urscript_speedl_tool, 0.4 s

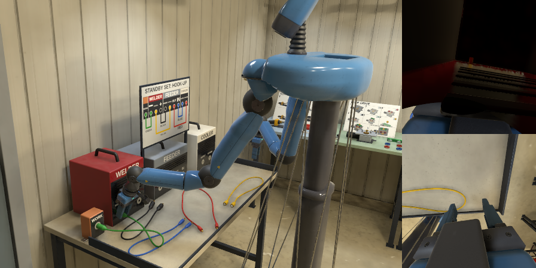R 354 733 2015, -6 100 7, 39 -4 92, 61. L -334 812 1417, -31 93 18, 50 0 87, 34. Base. Camera 1713, 1 29 96, 100 -3 0

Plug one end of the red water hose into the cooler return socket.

speedl(in_tool([0.082, -0.267, -0.002, 0.15, 0.14, -0.99]), a=5) # right
rq_move(185) # right
speedl(in_tool([-0.002, 0.000, -0.054, 0.00, 0.00, 0.00]), a=5) # left
rq_move(162) # left
set_base([0.000, 0.000, 0.000])
